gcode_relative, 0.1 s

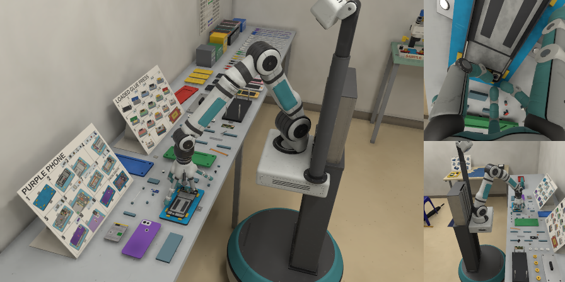R 444 288 17, 5 -3 -100, 84 -54 6, 21, tips 0 -17 131, 112 -36 130, 11 15 132, -12 15 133, -113 -37 129. Base. Camera 19 1341 1033, 23 -79 -57, -96 -29 1

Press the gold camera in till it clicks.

G91 G1 X0.5 Y0.2 Z1.1 A0.0 B0.0 C0.0 S23.4
